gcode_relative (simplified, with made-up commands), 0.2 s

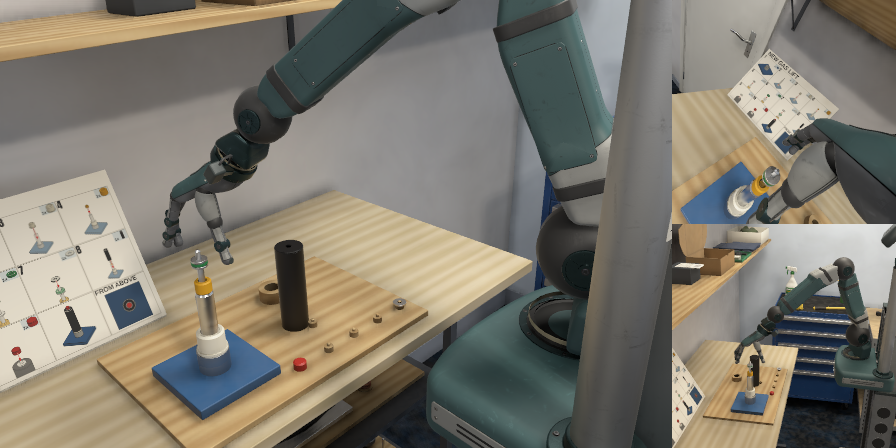R 527 253 245, -3 13 -99, 96 28 0, 96, tips 17 -12 123, 21 105 124, 4 99 126. Base. Camera -250 625 665, 70 -57 -43, -65 -76 -5

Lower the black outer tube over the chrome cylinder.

G91 G1 X0.3 Y-1.0 Z-0.6
M100 (thumb) -0.2 4.0 0.1
M100 (index) 0.5 -2.5 0.3
M100 (middle) -0.1 -2.9 -0.5
